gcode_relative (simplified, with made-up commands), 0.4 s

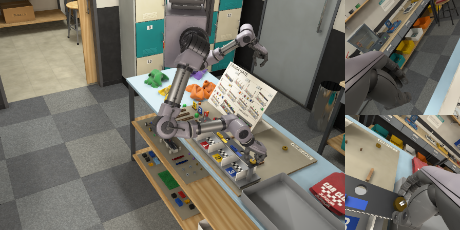R 341 -355 164, 0 -2 -100, 97 24 -1, 33, tips 15 22 124, 23 71 125, 5 71 125, -11 40 64, -27 38 58. L 479 329 324, 0 0 -100, -100 0 0, 17, tips 15 -31 124, 22 -62 126, 5 -63 125, -11 -40 66, -27 -38 59. Base. Camera -69 -1525 1203, 2 82 -57, 100 1 4

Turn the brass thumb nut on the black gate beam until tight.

T1 G91 G1 X-1.4 Y-1.4 Z-0.9 A0.3 B0.1 C46.0 S33.0
T1 M100 (ring) 0.3 0.2 1.1
T2 G91 G1 X0.0 Y0.0 Z0.0 A0.0 B0.0 C0.0 S17.1
